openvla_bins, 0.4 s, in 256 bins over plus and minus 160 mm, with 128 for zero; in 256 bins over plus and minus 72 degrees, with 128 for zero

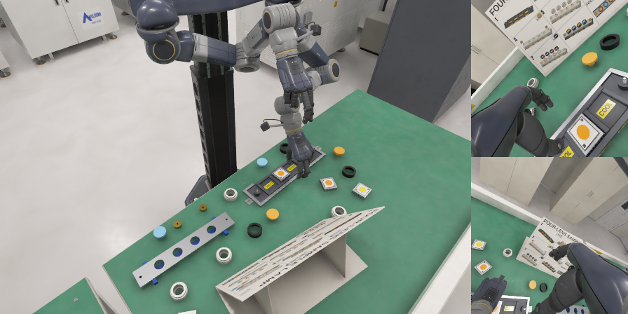R 174 -143 866, 3 69 72, 38 66 -65, 96, tips 15 -12 123, 23 106 124, 6 106 125, -10 41 66, -21 39 59. L 218 42 1118, 3 69 72, -43 -64 64, 60, tips 15 -9 124, 24 -84 125, 6 -85 125, -10 -40 65, -22 -39 58. Base. Camera 906, -3 -69 -72

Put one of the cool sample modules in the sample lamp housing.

127 128 128 128 128 128 255 128 128 128 128 128 128 128 128 128 128 128 128 128 128 128 128 128 128 128 128 128 160 128 128 128 128 128 128 128 128 128 128 128 128 128 128 128 128 128 128
